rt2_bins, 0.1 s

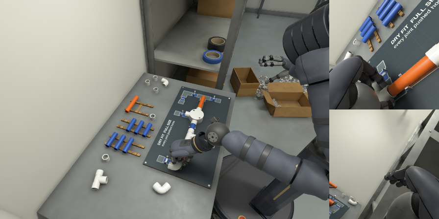R 259 -102 152, 61 61 -50, 36 35 86, 96, tips 15 -12 123, 21 106 124, 4 106 125, -13 107 122, -28 104 102. L 212 467 29, -11 19 -97, -86 -52 -1, 11, tips 15 -28 124, 15 -62 125, 7 -45 62, -10 -42 56, -22 -42 51. Camera -36 718 700, 54 -41 -73, -61 -79 -1

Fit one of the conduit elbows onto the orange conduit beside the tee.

0 128 128 128 128 128 128 0 128 128 128 128 128 128 128 128 128 128 128 128 128 128 128 129 127 128 128 128 128 255 128 128 128 128 128 128 128 128 128 128 128 128 128 128 128
